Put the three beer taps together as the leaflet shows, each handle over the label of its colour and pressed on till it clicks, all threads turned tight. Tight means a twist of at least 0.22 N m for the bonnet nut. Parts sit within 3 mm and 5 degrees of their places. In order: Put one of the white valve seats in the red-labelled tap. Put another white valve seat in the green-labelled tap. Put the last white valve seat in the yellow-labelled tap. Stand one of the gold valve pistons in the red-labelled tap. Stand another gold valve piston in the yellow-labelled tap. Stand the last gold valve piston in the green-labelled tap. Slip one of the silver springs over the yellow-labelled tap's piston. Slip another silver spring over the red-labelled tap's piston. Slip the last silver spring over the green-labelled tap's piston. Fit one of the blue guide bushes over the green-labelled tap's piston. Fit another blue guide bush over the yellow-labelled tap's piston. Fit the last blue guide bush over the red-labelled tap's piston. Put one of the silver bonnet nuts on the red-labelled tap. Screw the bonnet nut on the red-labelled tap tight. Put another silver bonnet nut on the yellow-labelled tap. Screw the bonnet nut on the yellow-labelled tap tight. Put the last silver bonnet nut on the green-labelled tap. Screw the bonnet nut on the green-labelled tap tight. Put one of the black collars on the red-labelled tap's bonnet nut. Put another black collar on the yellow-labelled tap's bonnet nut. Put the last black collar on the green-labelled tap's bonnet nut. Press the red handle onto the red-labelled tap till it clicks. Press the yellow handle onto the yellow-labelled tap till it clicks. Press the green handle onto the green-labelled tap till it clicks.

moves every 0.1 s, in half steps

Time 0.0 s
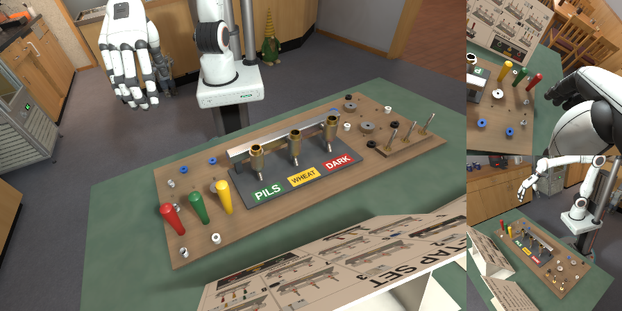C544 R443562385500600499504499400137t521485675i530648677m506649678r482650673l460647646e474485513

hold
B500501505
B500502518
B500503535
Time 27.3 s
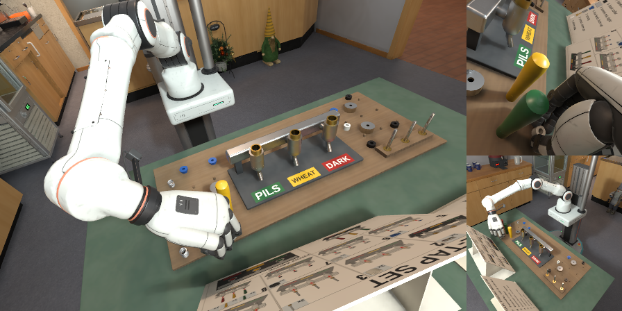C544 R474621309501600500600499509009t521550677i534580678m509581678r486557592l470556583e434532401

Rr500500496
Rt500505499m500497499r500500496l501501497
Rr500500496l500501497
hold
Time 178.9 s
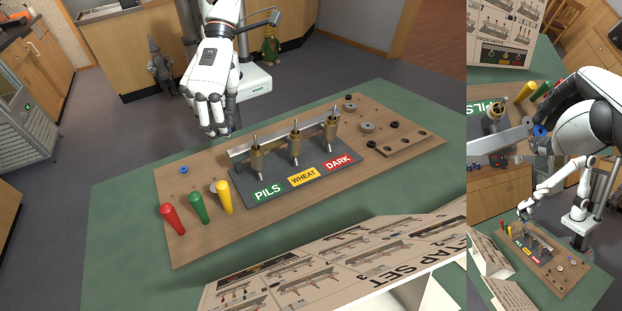C544 R487582361500600499458499409017t521547677i534585678m508585677r486560584l470557576e475484490

R566448457
R563454460
R556468465
R544486474
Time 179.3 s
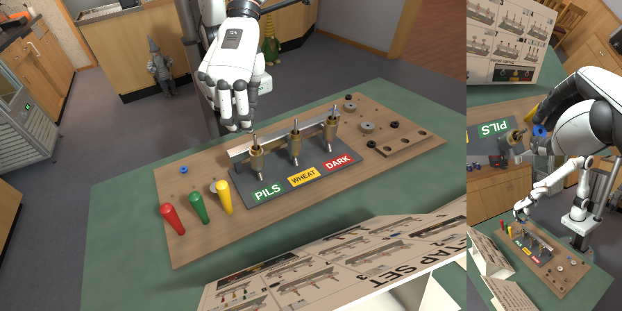C544 R499574353500600500458500409017t521547677i534585678m508585677r486560584l470557576e478486482

R525502484
R509510494t499506498m501498500
hold
hold
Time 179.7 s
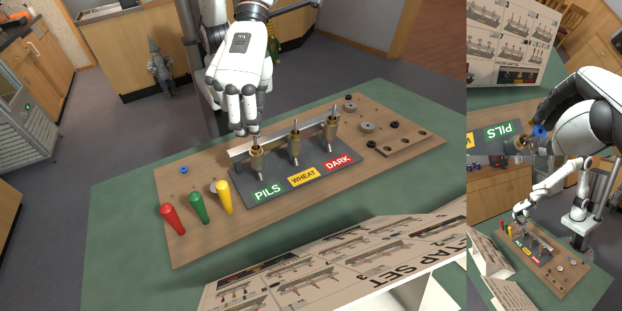C544 R503576351501600500458500409017t520547677i534585678m509586678r486560584l470557576e480486479

hold
R498504502
R498508502
R498514502
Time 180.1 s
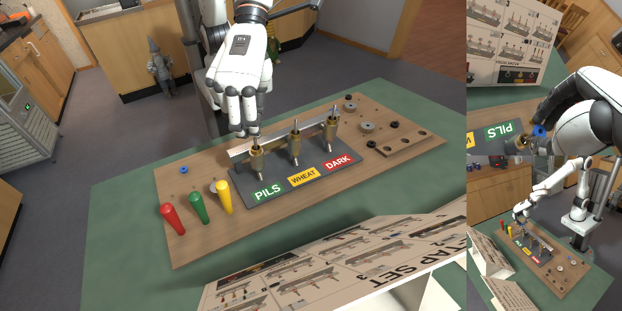C544 R503577351501600499458500409017t520547677i534585678m509586678r486560584l470557576e480486479

R498520502
R498530502
R500538502
R500540502
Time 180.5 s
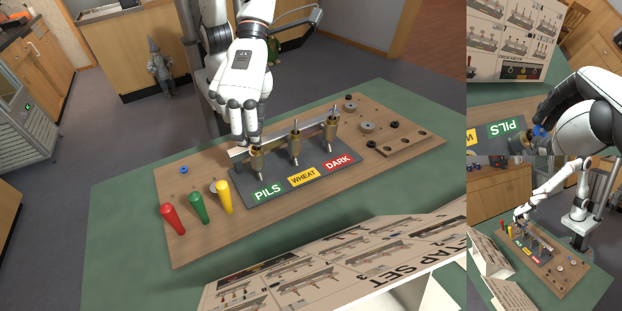C544 R503585351501600499458500409017t520547677i534585678m509586678r486560584l470557576e480487477

R498536500
R498524502
R498512502t501505499m499497498
hold
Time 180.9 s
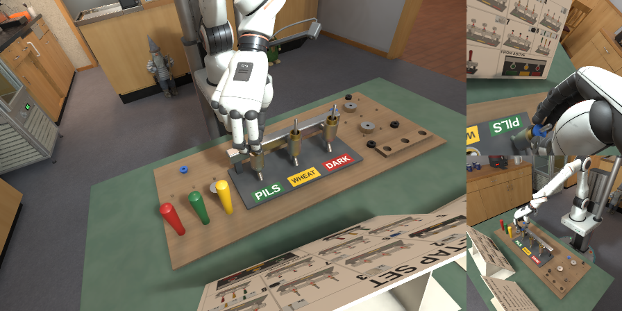C544 R503589351501600499458500409017t520547677i534585678m509585678r486560584l470557576e481487475

hold
hold
Rt500503500i500498500m500499500
Rt499500500i500501500m500500501
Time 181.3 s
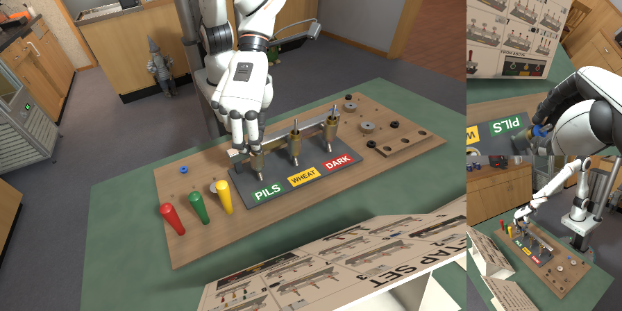C544 R503589351501600499458500409018t520546677i534585678m508585677r486560584l470557576e481487475

Rt500499500m500501500
Rt500498500i500502500m500502500
Rt500498500i500502500m500503500
Rt500497500i500503500m500503500
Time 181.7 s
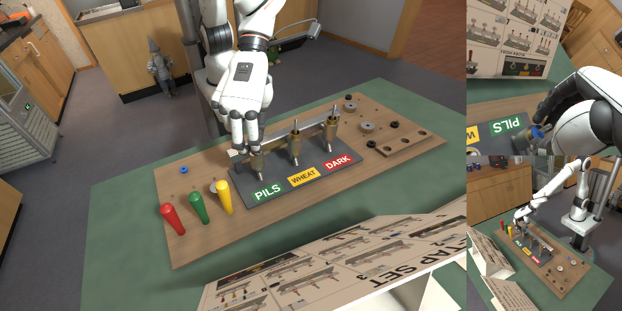C544 R503589351501600499458500409022t520544677i534587678m508588678r486560584l470557576e481487475

Ri500504500m500503500r500499503l500499502
Rt501498500r500500504l501498504
Rr499501505l501497504
Rr499501504l501498504
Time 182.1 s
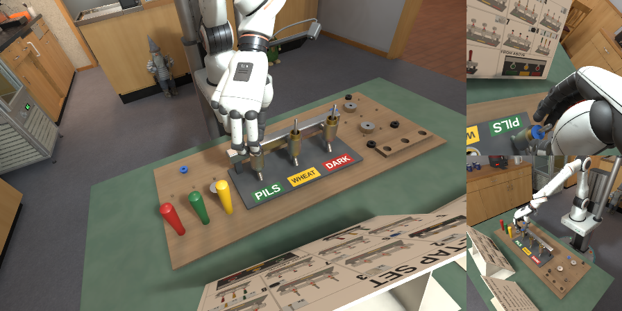C544 R503589351501600499458500409027t521542677i534590678m509590678r486559588l470555580e481487475

Rr500500503l500500503
Rr500499502l500500502
Rr500499502l500501502
hold
Rr500499502l501501502
hold
Rr500499501
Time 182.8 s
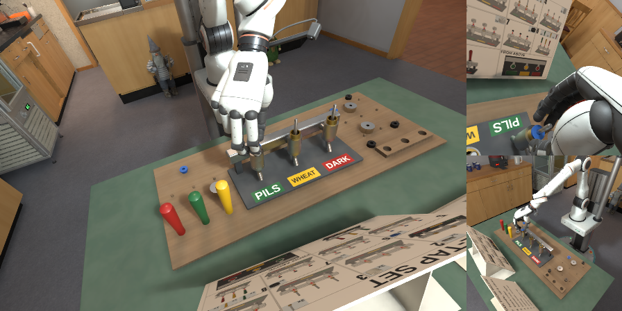C544 R503589351501600499458500409028t521542677i534591678m509590678r486558593l470555585e481487475

R498494500t500498500i499502500m500502500r500499501
R498484502
R498466502
R500446502
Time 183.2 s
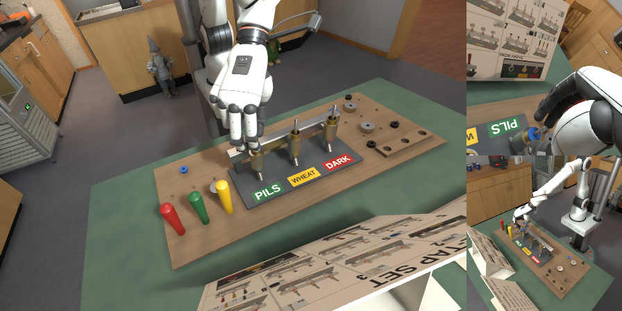C544 R502584351501600499458500409031t521540677i533592678m509592678r486557594l470555585e480487476

R483456506500498500500
R450494515500492500500
R425526520500486500500
R417542524500484498500
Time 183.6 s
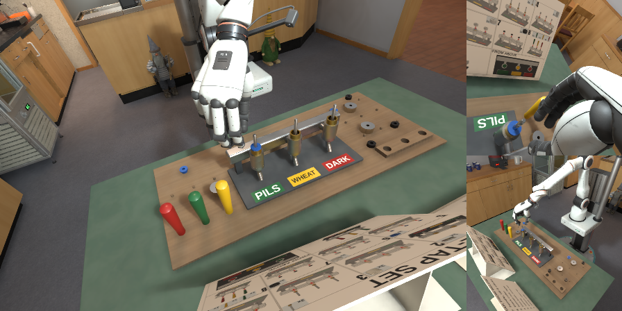C544 R491584354501600499465499406031t521540677i533593678m509592678r486557594l470555585e477486482

R417546524500486498500
R418548526500486500500
R419546524498486500500
R419548524498486500500
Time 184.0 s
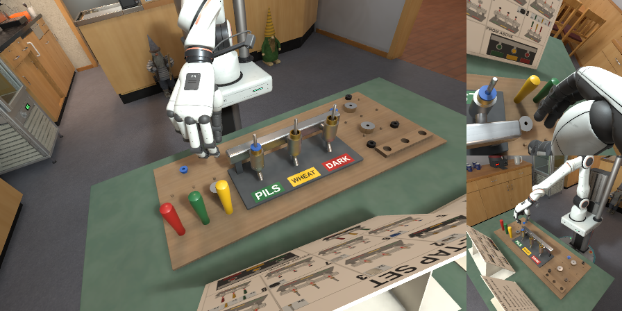C544 R476594358501600499475499403031t521540677i533593678m509592678r486557594l470555585e474485485

R421544523500486500500
R429540522500488502500
R434536518498488502500
R441534519500488500500
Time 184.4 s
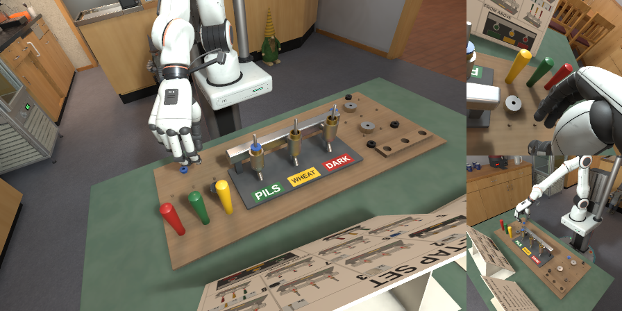C544 R459604363501600499486499401031t521540677i533593678m509592678r486557594l470555585e471485484

R445532518500490500500
R448530515500492502500
R450530515500492502500
R456526514498492500500
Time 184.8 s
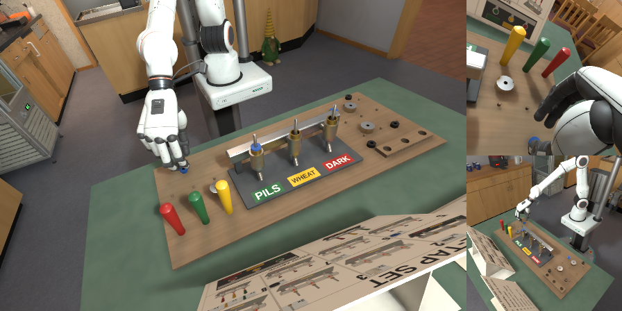C544 R447611366501600499493499400031t521540677i533593678m509592678r486557594l470555585e468486480

R468518511498494500500
R481510506500496500500
hold
hold
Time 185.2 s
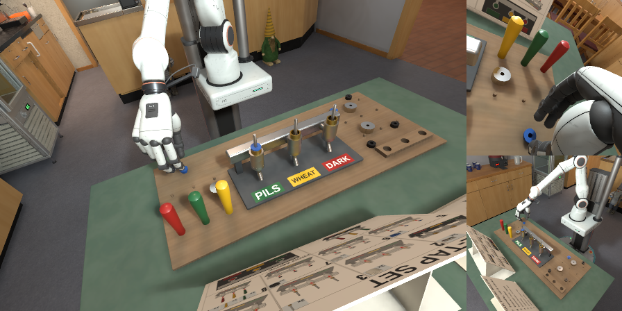C544 R444613367501600499495499400031t521540677i533593678m509592678r486557594l470555585e466486478

hold
hold
hold
R502500502
hold
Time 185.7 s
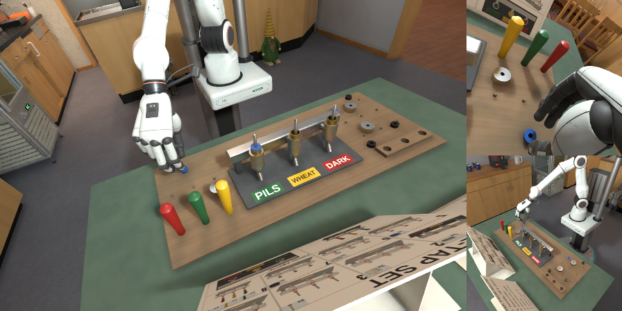C544 R444613367501600499495499400031t521540677i533593678m509592678r486557594l470555585e466486478

hold
hold
R500508502
R500518502500500502500
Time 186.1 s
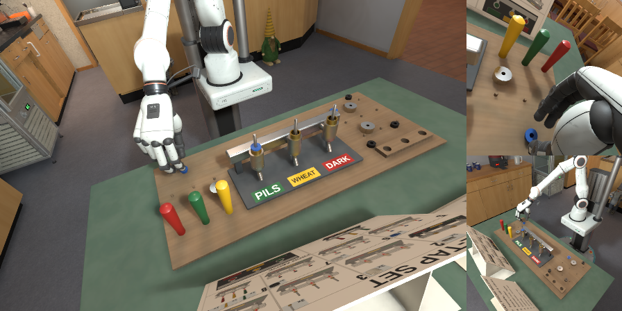C544 R444614367501600499495499400031t521540677i533593678m509592678r486557594l470555585e466487478

R500532502
R500538502
R498530502
R500516500
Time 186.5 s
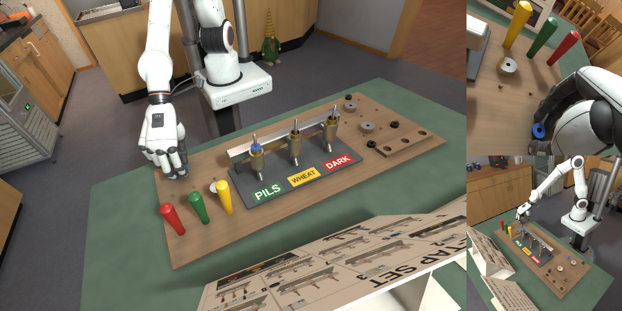C544 R444621367500600499495499400031t521540677i533593678m509592678r486557594l470555585e465488473

R500506500
hold
Rt501505500i500496500m500497500
Rt500507500i500494500m500495500
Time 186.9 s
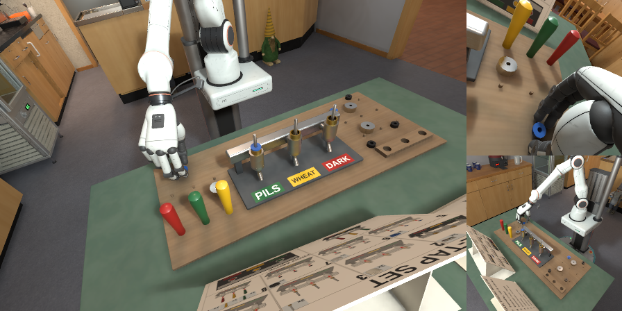C544 R444621367500600500495500400029t521540677i533591678m509591678r486557594l470555585e465488473

Ri500494500
Rt500508499i500494500m500495500
Rt500509499i500494500m500495500
Rt500509499i500494500m500495500
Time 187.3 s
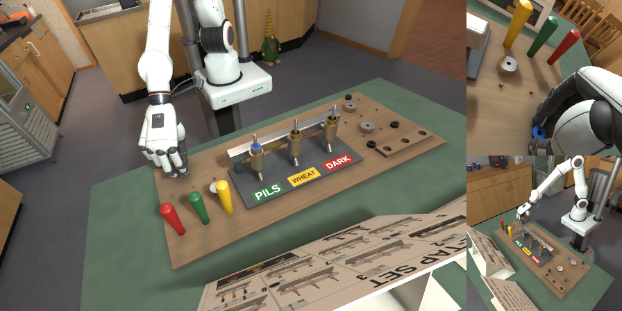C544 R444621368500600500495500400020t521543678i533583679m509584678r486557594l470555585e465488473

Rt500506499m500495500
Rt500506498i500497499m500499499
Rt501510497i500496498m500499498r500500498l500500498
Rm500499499r500500496l501500496
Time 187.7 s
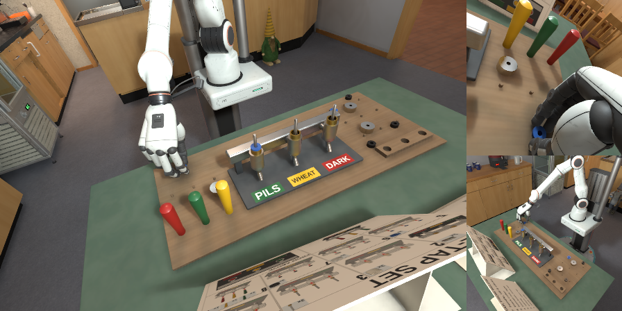C544 R444621367500600500495500400017t521544677i534581678m509583677r486557593l470555584e465488473

Rr500500496
Rr500500496l501501496
Rm500498499r500500496l500501496
hold
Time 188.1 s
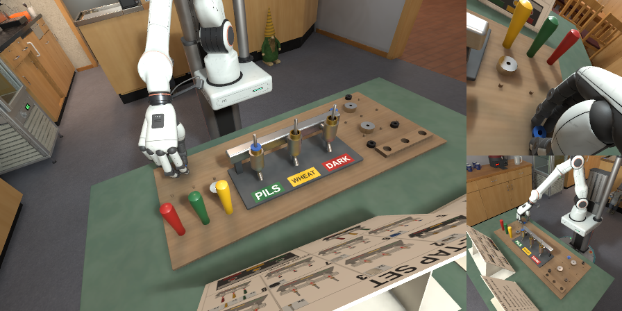C544 R444621367500600500495500400017t521544677i534581678m509583678r486557587l470556579e465488473

Rr500501497l500501497
R502498498
R502490498
R504476499r500502498
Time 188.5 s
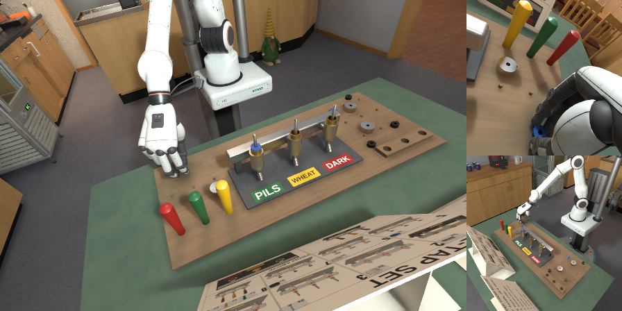C544 R444620367500600500495500400016t521545677i534582678m509584678r486558585l470557577e465488473

R508452500
R516436501
R534424499
R554422496
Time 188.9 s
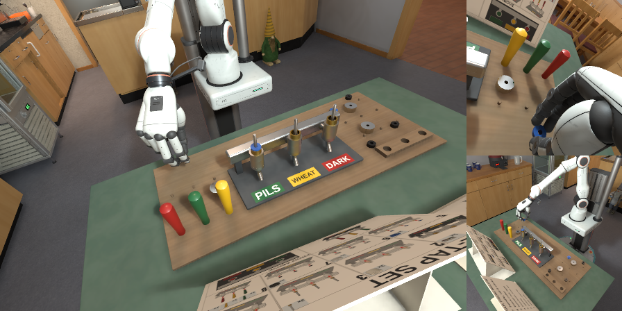C544 R450606367500600499495499400016t521546677i534582678m509584678r486559584l470557576e468486482

R571428495
R581436495
R587442494
R591448493
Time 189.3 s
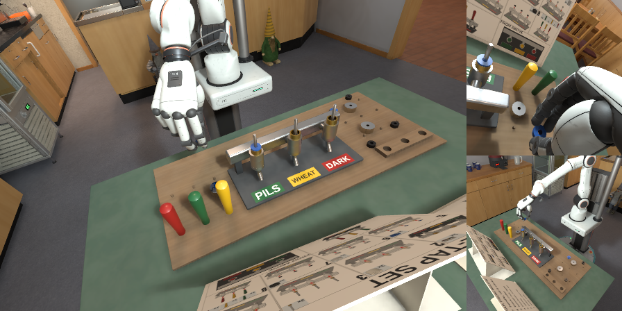C544 R465594365500600499495499400016t521546677i534582678m509584678r486559584l470557576e473484491

R593456494
R597456493
R595456494
R593458494
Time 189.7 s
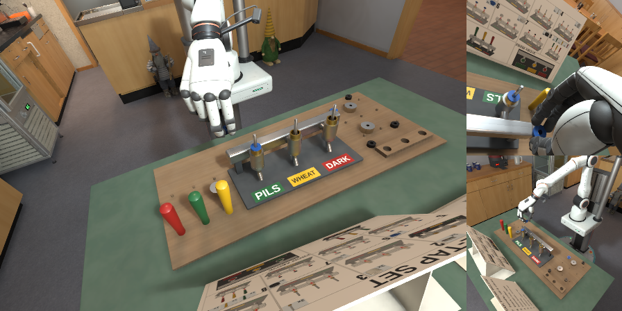C544 R488583364500600499495499400016t521546677i534582678m509584678r486559584l470557576e474484494

R595458494
R595458494
R595458494
R593462494
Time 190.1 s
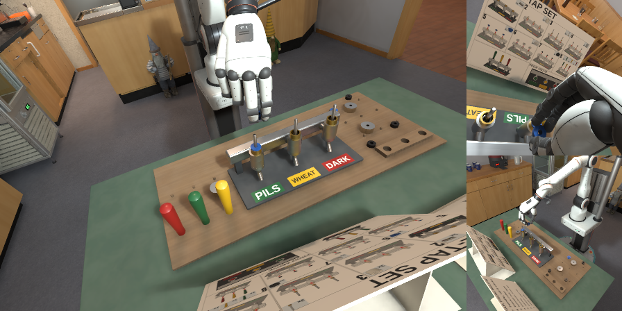C544 R509574363500600499495499400016t521546677i534582678m509584678r486559584l470557576e475484492

R593468494
R589478493
R569502495
R547522498500498498500
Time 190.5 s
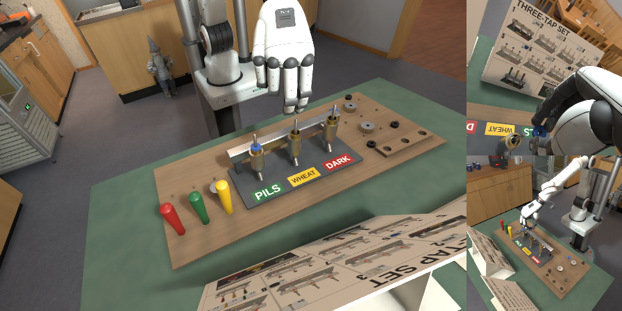C544 R526572361500600500495500400016t521546677i534582678m509584678r486559584l470557576e479485486

R522526499
R506520501
Ri498495499m500496499
hold
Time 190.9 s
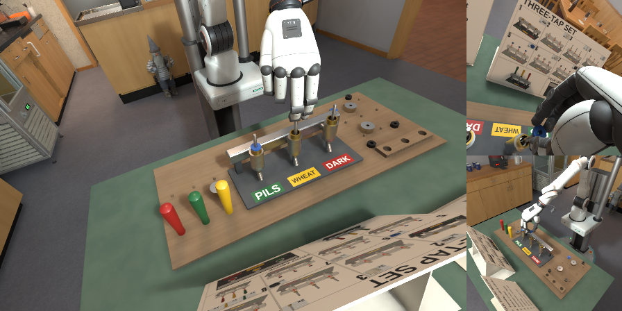C544 R528576361501600499496499400016t521546677i534582679m509584678r486559584l470557576e480485484

hold
hold
hold
R496498501
hold
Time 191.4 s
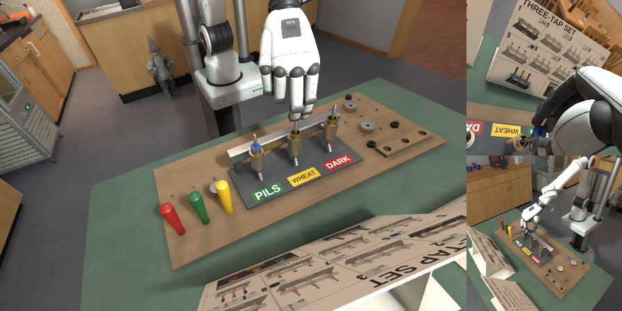C544 R528576361501600499496499400016t521545677i534582679m509583678r486559584l470557576e480485485

hold
hold
R498502502
R498508502
R498514500
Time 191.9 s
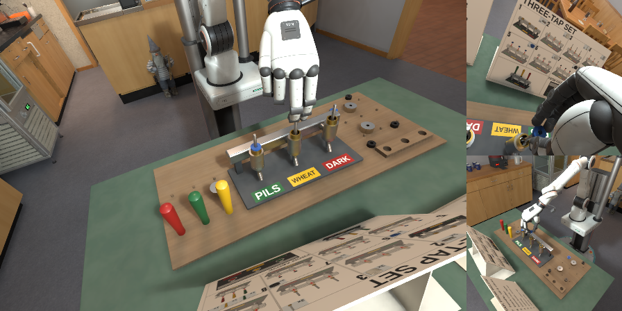C544 R528577361501600499496499400016t521545677i534582679m509583678r486559584l470557576e480485485

R498522500
R498530500
R498538502
R500540502
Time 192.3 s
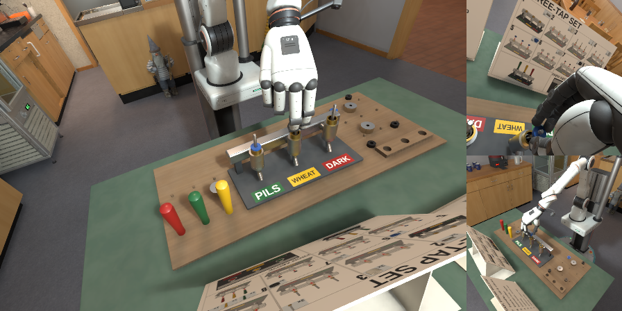C544 R528583361501600499496499400016t521545677i534582679m509583678r486559584l470557576e481486483

R498538502
R498524502
R498510500
hold
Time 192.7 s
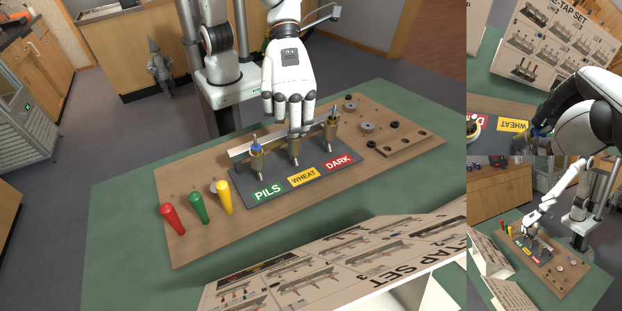C544 R528589361501600499496499400016t521545677i534582679m509583678r486559584l470557576e482486481

R498502502
hold
hold
R498498498
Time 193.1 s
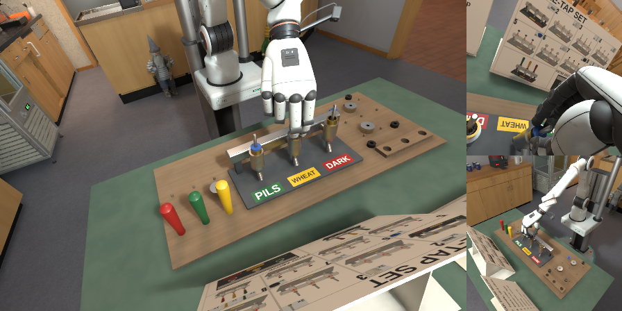C544 R528589361501600499496499400016t521545677i534582679m509583678r486559584l470557576e482486481

R498496498
R500496500
R500496502
R501498504
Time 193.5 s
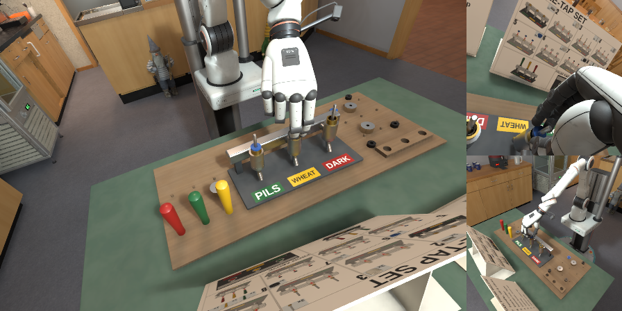C544 R528589361501600499496499400016t521545677i534582679m509583678r486559584l470557576e482486481

R497500507
hold
R494498501
R494498499
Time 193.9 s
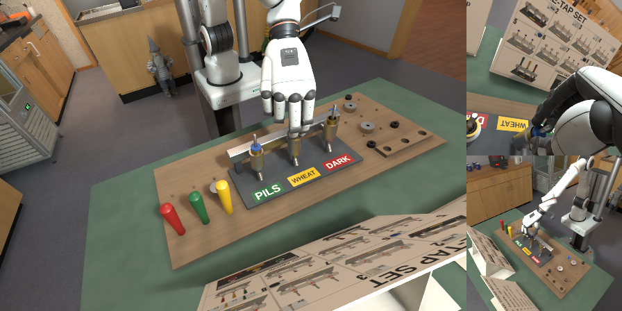C544 R528589361501600499496499400016t522545677i534582679m509583678r486559584l470557576e482486481

R495498497
R500500498
R502500500t500506499i499496498m500497498r499500501
R500500502
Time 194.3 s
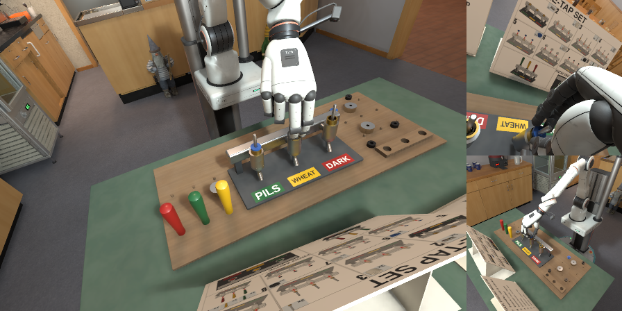C544 R528589361501600499496499400017t521545677i533582678m509583678r486559584l469557576e482486481

R498500502m500498499l501500501
R498500502r500500501
hold
hold
